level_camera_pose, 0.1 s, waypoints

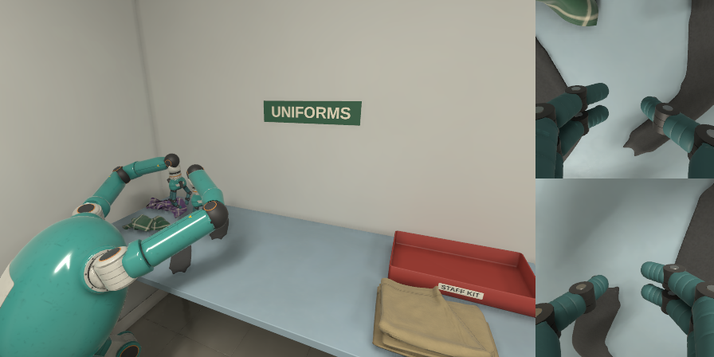R -284 587 1173, 10 99 6, -90 11 -43, 29, tips 0 -24 145, 12 23 146, -12 23 146. L -454 589 1392, 8 99 7, 68 -11 72, 29, tips 0 24 145, 12 -22 147, -12 -22 147. Base. Camera 735, -1 32 95, 100 3 0
R429647543510599506410511457029t500500500i500500500m500500500 L387647598508599507568489572029t500500500i500500500m500500500 B500500500

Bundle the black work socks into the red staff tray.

R430647547508600505409510461030i500501500 L387648604507600506567491574030i500499500 B500499500
